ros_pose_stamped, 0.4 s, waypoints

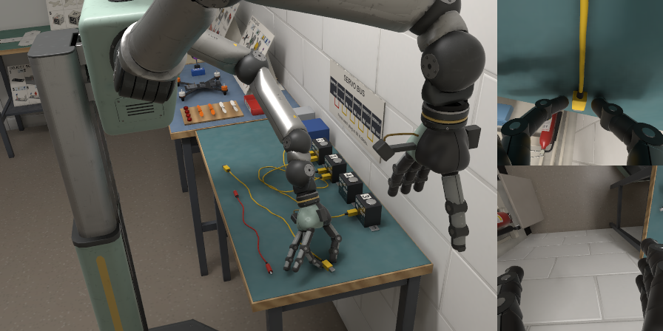R 457 -614 433, 0 0 -100, 0 100 0, 126, tips 0 -75 145, 23 74 147, 0 74 147, -23 74 147. L 444 -224 19, 10 -55 -83, 96 26 -6, 25, tips 0 22 145, 23 -102 129, 0 -21 146, -23 -101 130. Base. Camera 72 -1166 888, 17 85 -50, 97 -23 -6
right_pose: {position: {x: 0.4572, y: -0.6138, z: 0.4328}, orientation: {x: 0.000, y: -1.000, z: -0.001, w: 0.001}}
right_gripper: {position: 0.1261}
right_thumb: {thumb_x: 0.0000, thumb_y: -0.0753, thumb_z: 0.1451}
right_index: {index_x: 0.0230, index_y: 0.0736, index_z: 0.1467}
right_middle: {middle_x: 0.0000, middle_y: 0.0736, middle_z: 0.1467}
right_ring: {ring_x: -0.0230, ring_y: 0.0736, ring_z: 0.1467}
left_pose: {position: {x: 0.4440, y: -0.2244, z: 0.0193}, orientation: {x: 0.575, y: 0.765, z: -0.197, w: 0.214}}
left_gripper: {position: 0.0249}
left_thumb: {thumb_x: 0.0000, thumb_y: 0.0219, thumb_z: 0.1450}
left_index: {index_x: 0.0230, index_y: -0.1019, index_z: 0.1295}
left_middle: {middle_x: 0.0000, middle_y: -0.0207, middle_z: 0.1463}
left_ring: {ring_x: -0.0230, ring_y: -0.1015, ring_z: 0.1302}
base: {forward: 0.0000, left: 0.0000, turn_left: 0.000}

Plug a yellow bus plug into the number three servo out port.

right_pose: {position: {x: 0.4576, y: -0.6141, z: 0.4326}, orientation: {x: 0.000, y: -1.000, z: 0.000, w: 0.001}}
left_pose: {position: {x: 0.4437, y: -0.2256, z: 0.0161}, orientation: {x: 0.575, y: 0.765, z: -0.197, w: 0.212}}
left_gripper: {position: 0.0053}
left_thumb: {thumb_x: 0.0000, thumb_y: 0.0167, thumb_z: 0.1449}
left_index: {index_x: 0.0230, index_y: -0.1014, index_z: 0.1298}
left_middle: {middle_x: 0.0000, middle_y: -0.0172, middle_z: 0.1463}
left_ring: {ring_x: -0.0230, ring_y: -0.1027, ring_z: 0.1295}
base: {forward: 0.0001, left: -0.0001, turn_left: 0.000}
